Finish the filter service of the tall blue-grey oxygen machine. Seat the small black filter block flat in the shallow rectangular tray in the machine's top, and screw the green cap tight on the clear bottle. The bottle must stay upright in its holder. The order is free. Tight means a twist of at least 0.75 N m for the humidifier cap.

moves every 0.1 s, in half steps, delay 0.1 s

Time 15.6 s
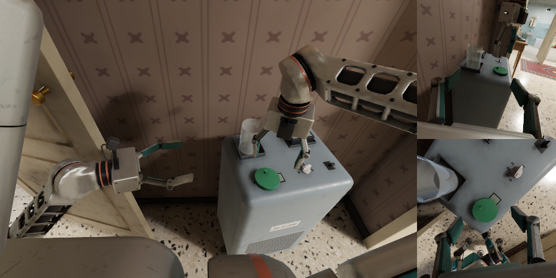C546 R547614342503600501593498463104e594541275 L483612341593515533533505406109e359651287

R493504492497394504500 L571514557496492500500
R499502498498376501500 L568516560496492500500
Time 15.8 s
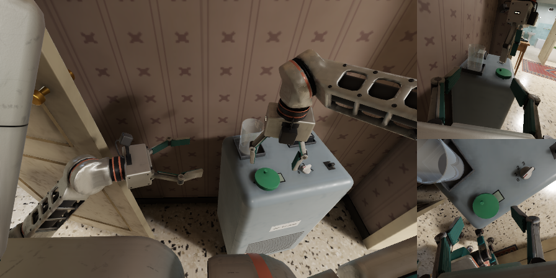C546 R545615341501600501599499485104e595543273 L488613346593515535534504406109e365650289

R500500500500364500500e497494499 L566514561496492500500
R500500500500360500500 L565516562496494500500
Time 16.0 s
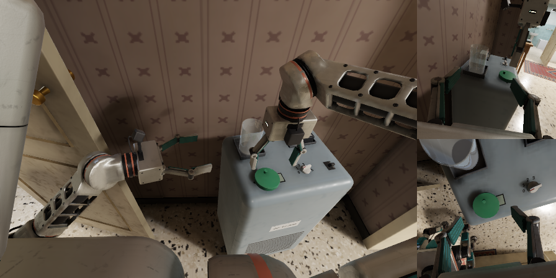C546 R545615340501600500598499520104e595542273 L494614350592516536536502407109e371649291

R500500500500358500500 L563514559496494500500
R500500500500358500500 L555512554497494502500
